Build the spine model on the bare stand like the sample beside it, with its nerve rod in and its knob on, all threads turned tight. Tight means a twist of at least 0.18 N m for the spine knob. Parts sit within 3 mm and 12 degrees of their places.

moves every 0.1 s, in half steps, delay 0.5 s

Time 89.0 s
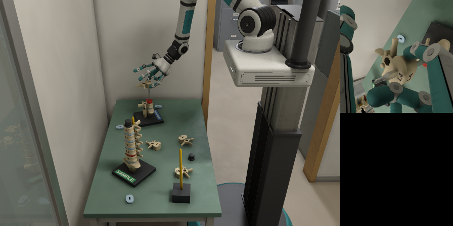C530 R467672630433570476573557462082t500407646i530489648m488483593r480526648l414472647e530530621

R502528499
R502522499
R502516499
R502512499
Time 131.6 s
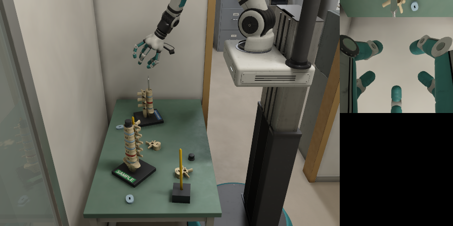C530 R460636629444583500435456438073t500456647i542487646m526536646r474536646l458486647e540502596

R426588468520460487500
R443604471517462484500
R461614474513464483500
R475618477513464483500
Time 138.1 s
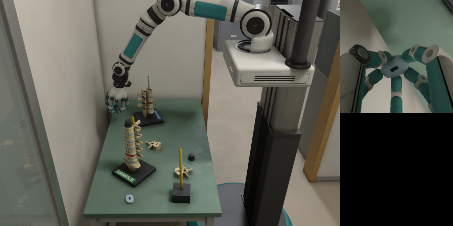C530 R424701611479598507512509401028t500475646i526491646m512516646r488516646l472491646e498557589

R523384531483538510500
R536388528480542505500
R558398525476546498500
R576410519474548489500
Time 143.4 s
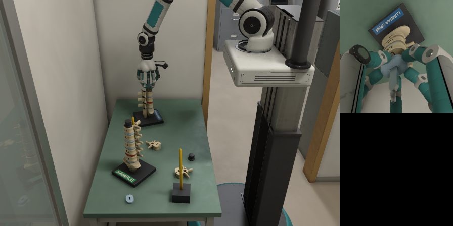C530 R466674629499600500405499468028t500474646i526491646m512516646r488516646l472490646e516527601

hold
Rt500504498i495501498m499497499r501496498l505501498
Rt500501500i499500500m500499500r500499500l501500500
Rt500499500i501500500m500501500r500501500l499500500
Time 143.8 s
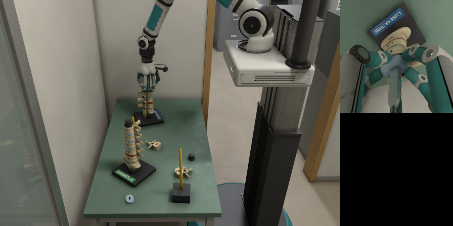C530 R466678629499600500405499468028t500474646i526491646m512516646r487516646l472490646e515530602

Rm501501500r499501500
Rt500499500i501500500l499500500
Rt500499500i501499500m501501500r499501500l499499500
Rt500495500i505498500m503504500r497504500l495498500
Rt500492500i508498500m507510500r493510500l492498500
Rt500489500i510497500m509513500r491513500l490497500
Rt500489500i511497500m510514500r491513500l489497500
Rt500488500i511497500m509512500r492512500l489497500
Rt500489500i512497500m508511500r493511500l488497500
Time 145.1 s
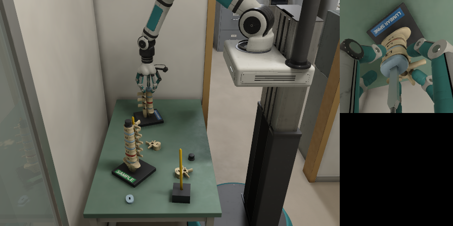C530 R466678629499600500405499468058t500461647i538487647m521529647r478529647l460487647e515530602

R502494500i499500500l501500500
R502480500l502501500
R502464499500498502500
R503452497503496505500l502501500
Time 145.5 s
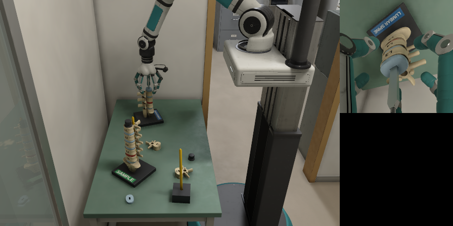C530 R466678629499600500405499468087t500448647i551484647m530541647r470541647l447483647e515530602

R503444497506492508500
R504444493511484515500
R505446487515478522500
R508446477520472528500
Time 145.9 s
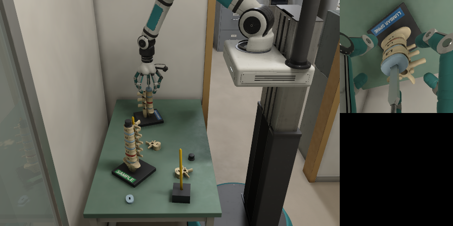C530 R466677629499600500405499467093t500445647i552483647m532544647r468544647l446482647e515529601

R510444468522466528500
R510448455524462527500
R506456446525460525500
R501464424525450523500
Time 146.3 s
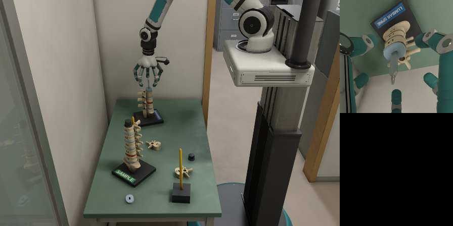C530 R466666629492600504408494461093t500445647i552483647m532544647r468544647l448483647e521519598

R497470400529440522500
R497482384529434518500
R498496380528434511500
R502508381525436506500
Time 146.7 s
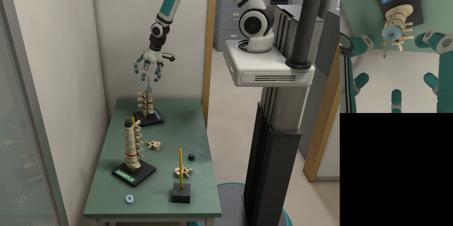C530 R467654622469594516423485438093t500445647i552483647m532544647r468544647l448483647e531506590

R508516382524436504500
R513522384524436502500
R519526385525436500500
R529530388525436498500
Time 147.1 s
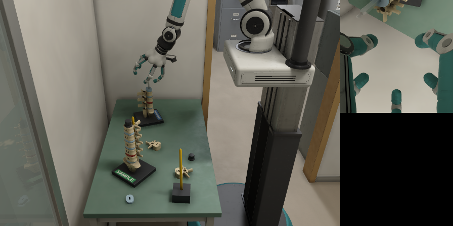C530 R466648602448584517459492409093t500445647i552483647m532544647r468544647l448483647e534501579

R536534392525434498500
R541540395526434496500
R546542400526434494500
R551546406525434492500
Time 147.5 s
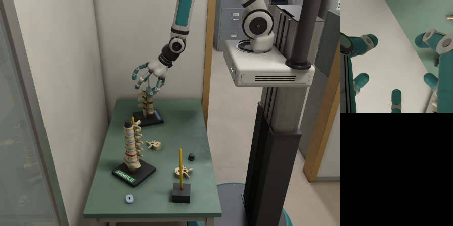C530 R466651575440580506506511401093t500445647i552483647m532544647r468544647l448483647e530502569

R556550409525432490500
R561556416526432486500
R563562423527432484500
R563564432528436478500
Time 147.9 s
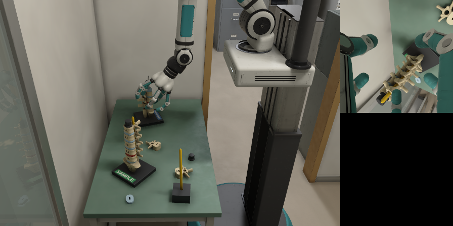C530 R473658550442581493552530420093t500445647i552483647m532544647r468544647l448483647e524507557

R562564442527440474500
R555558454524448471500
R545550468522458472500
R535542478519468476500
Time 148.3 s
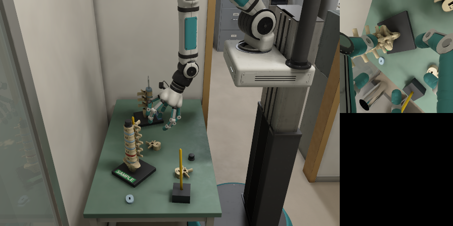C530 R484668532453587484582537457093t500445647i552483647m532544647r468544647l448483647e520513542

R529538483516476479500
R523538489513482483500
R516538494509488488500
R508526500505494495500
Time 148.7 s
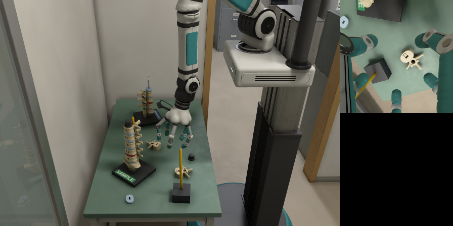C530 R499685516479597488597522511093t500445647i552483647m532544647r468544647l448483647e519522528

hold
hold
hold
R502498500
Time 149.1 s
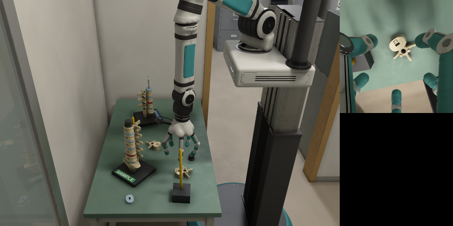C530 R506694512497600498594503533093t500445647i552483647m532544647r468544647l448483647e517530520

hold
R501504502500500500500
R501520502
R500536502498502500500
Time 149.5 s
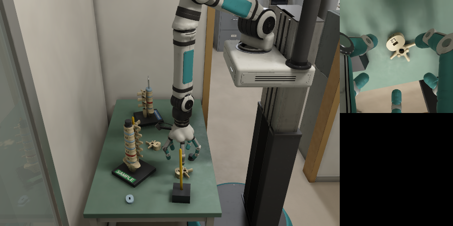C530 R507698512500600500594500535093t500445647i552483647m532544647r468544647l448483647e516534519

R500552502498504500500
R501560504
R499560504
R500554502
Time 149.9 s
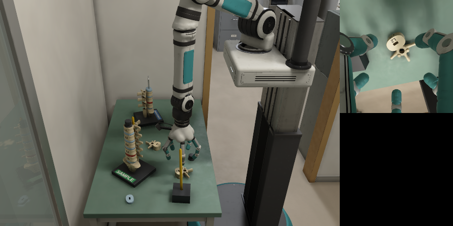C530 R507698512500600500594500535093t500445647i552483647m532544647r468544647l448483647e516534519

R502544500
R502534500
R501524502
R501516502
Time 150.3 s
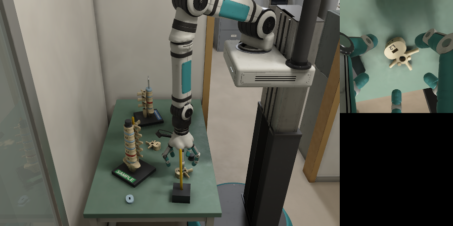C530 R506709512500600500594500534093t500445647i552483647m532544647r468544647l448483647e512545517

R502510500
R502506500
hold
hold
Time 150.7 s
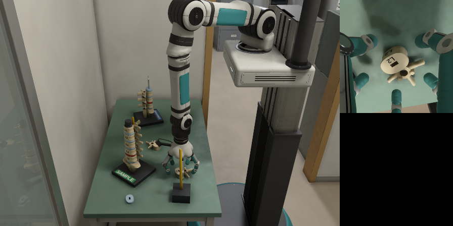C530 R506719512500600499594500534093t500445647i552483647m532544647r468544647l448483647e509555515

hold
hold
hold
R501498502500502500500
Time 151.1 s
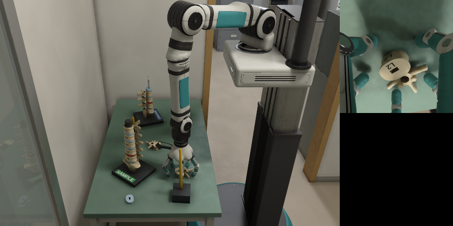C530 R506722512500600499594500534093t500445647i552483647m532544647r468544647l448483647e509558515

hold
R501498502
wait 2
Ri487504500l513504500
Ri490503502l510503502
Ri490503502l510503502
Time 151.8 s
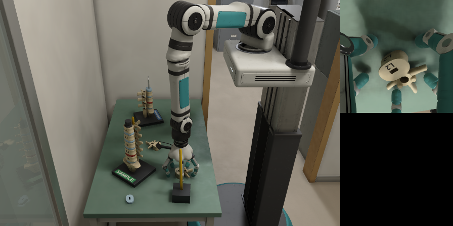C530 R506723512500600499594500533093t500445647i552483647m532544647r468544647l448483647e509558515

Ri490503501l510503501
Ri488504499l512504499
Ri487504498l513504498
Ri488504498l512504498
hold
Rl506502499
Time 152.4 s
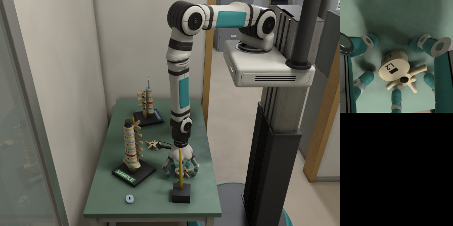C530 R506723512500600499595500533093t500445647i543486649m532544647r468544647l457486649e509558515

Ri492503498l509502498
Ri489503497l512502497
Ri485503495l515502495
R501496502i483502493l517502493
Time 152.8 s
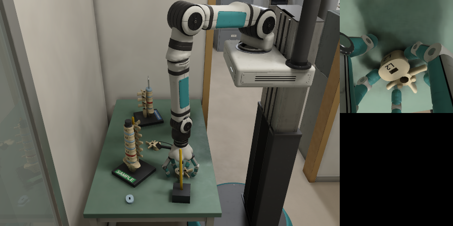C530 R506723512500600499595500533093t500445647i530490647m532544647r468544647l470490647e509558515

R501482504i482500493l517501493
R499466506501500502500i482499493l517500493
R494450507499506506500
R488440507493514511500
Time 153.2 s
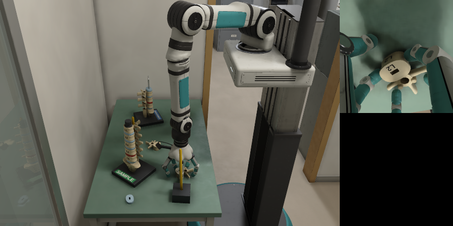C530 R506722512500600499595500533093t500445647i529492648m532544647r468544647l472492648e509558515

R478434513486526515500
R470432519480536520500
R464422528475546525500
R458412537474552528500
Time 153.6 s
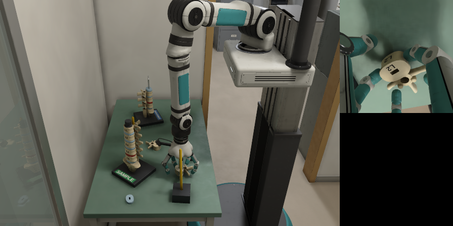C530 R506718513499600500595501532093t500445647i528491648m532544647r468544647l472492648e509554516

R453404546474556528500
R449402553472558528500
R449402561473558524500
R448406567474558520500
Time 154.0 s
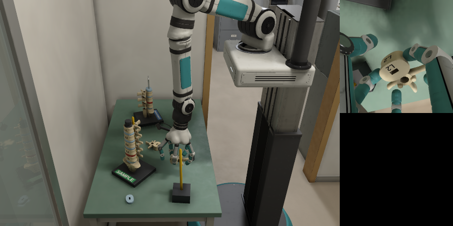C530 R501705515488599492598513514093t500445647i528491648m532544647r468544647l472491648e510541522

R447410571475560516500
R446414573476560512500
R447416577475560508500
R448420584474560506500
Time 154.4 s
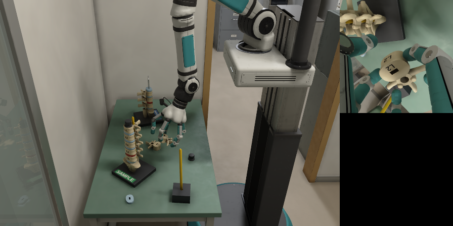C530 R490685524462591482590532469093t500445647i528491648m532544647r468544647l472491648e512526535

R448424588474558504500
R452426591474558504500
R457428596475558502500
R461430602476558498500
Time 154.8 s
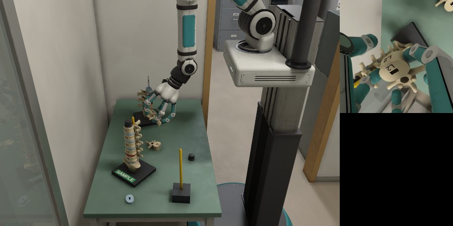C530 R476662542443581489558530424093t500445647i528491648m532544647r468544647l472491648e520512549

R467432605476558496500
R472436608476556496500
R479440614477556494500
R485448616476556490500
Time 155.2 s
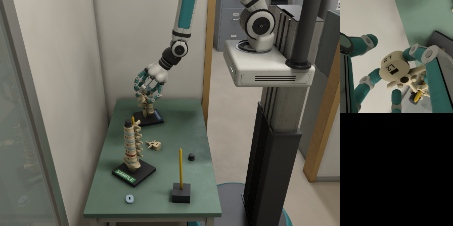C530 R464646561438578499517513402093t500445647i528491648m532544647r468544647l472491648e532501561

R493460608477552486500
R499472601477548484500
R508486599476548479500
R514498597474550473500
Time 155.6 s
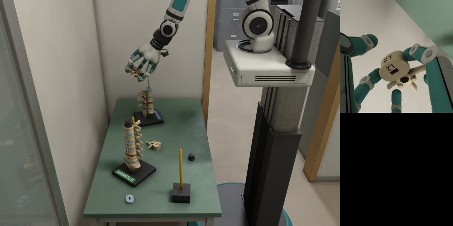C530 R457632585443581510475494403093t500445647i528491648m532544647r468544647l472491648e544494569

R519510586475548469500
R524520568477544469500
R526528552481536470500
R525530539486530474500
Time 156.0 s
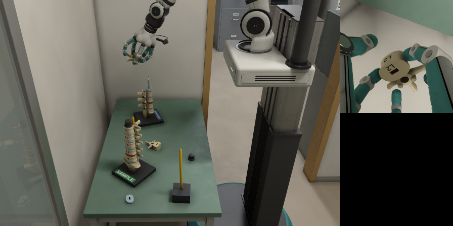C530 R456624607457589514439483423093t500445647i528491648m532544647r468544647l472491648e548493575

R522534528491524479500
R518538519494516484500
R512532511496510491500
R505516503
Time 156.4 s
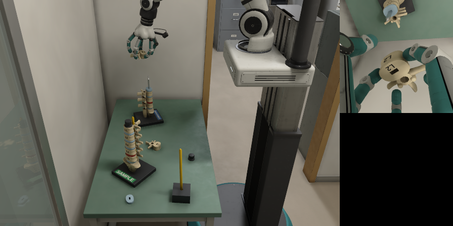C530 R461628624482598507413488452093t500445647i528491648m532544647r468544647l472491648e541498584

hold
hold
hold
hold
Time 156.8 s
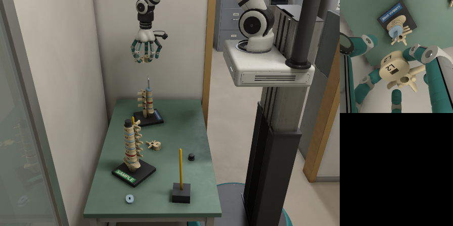C530 R466636630498600501406498467093t500445647i528491648m532544647r468544647l472491648e534505591

hold
hold
hold
R502498499
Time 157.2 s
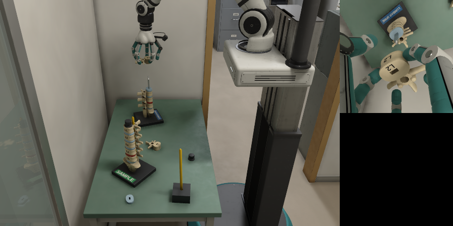C530 R466637630498600501405499468093t500445647i528491648m532544647r468544647l472491648e532506592

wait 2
R503512497498500501500
R503524497497502503500
R505534497499502504500
R502536499
R502536499500500502500
R502534499
R502530499
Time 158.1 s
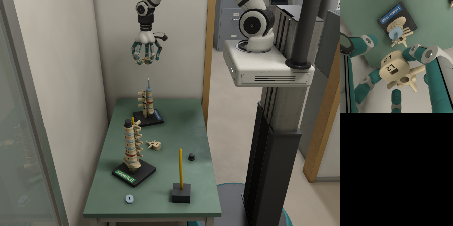C530 R466638630498600500405498468093t500445647i528491648m532544647r468544647l472491648e532506592

R502524500
R502520500
R502518499
R502512499
